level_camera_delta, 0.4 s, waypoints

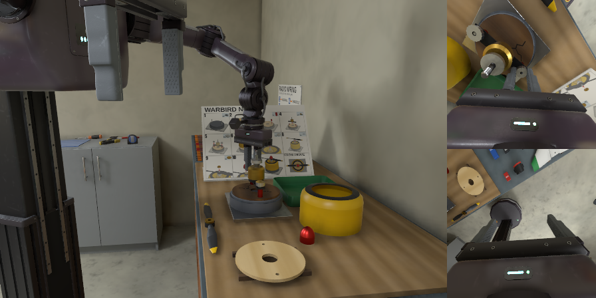R -78 4 325, 0 100 0, -30 0 -95, 110. L 86 257 911, 0 100 0, -70 -1 72, 22. Base. Camera 374, 0 21 98, 100 1 0

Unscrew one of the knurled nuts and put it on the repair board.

R500500500500500500500 L500499500500399499488 B500500499
